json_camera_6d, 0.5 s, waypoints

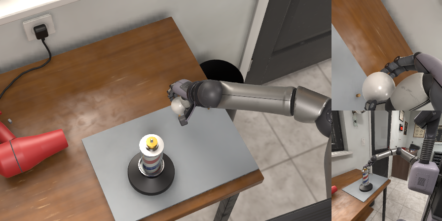R 39 -17 1474, -3 49 87, -59 -71 38, 44, tips 13 11 104, 20 67 105, 5 67 105, -8 34 53. Base. Camera 1367, 3 -49 -87
{"arm": {"position": [0.039, -0.017, 1.474], "rotation": [-0.809, 0.500, -0.310, -0.587, -0.715, 0.379], "gripper": 0.044, "thumb": [0.013, 0.011, 0.104], "index": [0.020, 0.067, 0.105], "middle": [0.005, 0.067, 0.105], "ring": [-0.008, 0.034, 0.053]}, "base": [0.000, 0.000, 0.000]}

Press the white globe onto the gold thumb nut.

{"arm": {"position": [0.021, -0.032, 1.340], "rotation": [-0.645, 0.655, -0.393, -0.763, -0.576, 0.293], "gripper": 0.029, "thumb": [0.014, 0.023, 0.103], "index": [0.019, 0.060, 0.105], "middle": [0.005, 0.061, 0.104], "ring": [-0.008, 0.034, 0.049]}, "base": [0.000, 0.000, 0.000]}
